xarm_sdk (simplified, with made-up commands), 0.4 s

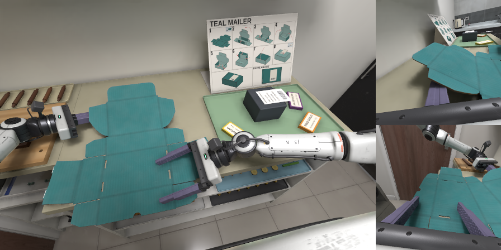R 350 19 860, -2 91 -41, 100 1 -3, 110. L 647 194 879, 39 -87 -30, -92 -40 -1, 0. Base. Head -12 50. Camera 143 -16 1345, 63 -13 -77, -21 -98 0
right.set_servo_cartesian([349.7, 18.9, 860.0, -175.6, -65.6, 86.4])
right.set_gripper_position(729)
left.set_servo_cartesian([647.3, 194.0, 879.0, -177.2, -72.3, -69.0])
left.set_gripper_position(0)
base.move(0.0, 0.0, 0.0)
head.move(-11.9, 50.0)

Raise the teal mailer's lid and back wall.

right.set_servo_cartesian([344.4, 15.4, 839.4, -164.8, -62.2, 76.5])
right.set_gripper_position(730)
left.set_servo_cartesian([593.7, 172.7, 922.3, -179.0, -67.3, -78.6])
head.move(-11.8, 50.0)
